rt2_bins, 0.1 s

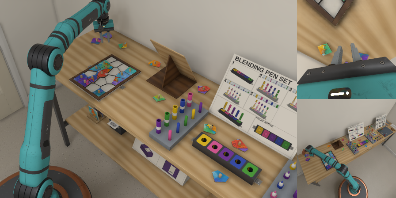R 544 724 71, 0 -1 -100, -100 7 0, 27. Base. Camera 370 -842 1092, 19 69 -69, 96 -27 -1

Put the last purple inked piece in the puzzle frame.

0 122 145 128 129 126 130 193 128 128 128
